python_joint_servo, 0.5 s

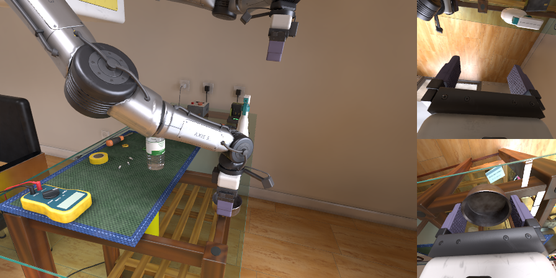R joints 40 8 -69 49 44 -66 41, 521 -82 27, 0 0 -100, 0 -100 0, 84. L joints 82 28 -85 85 84 -91 -126, 587 128 415, -1 0 -100, 5 100 -1, 94. Torso joints 533. Base. Camera 556 -590 421, -18 90 -38, 97 23 8
right.servo_j([0.698, 0.138, -1.207, 0.852, 0.772, -1.157, 0.722])
right.gripper.move(0.084)
left.servo_j([1.433, 0.487, -1.479, 1.475, 1.459, -1.588, -2.207])
left.gripper.move(0.094)
torso.move(0.533)
base.move(0.000, 0.000, 0.000)

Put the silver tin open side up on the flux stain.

right.gripper.move(0.094)
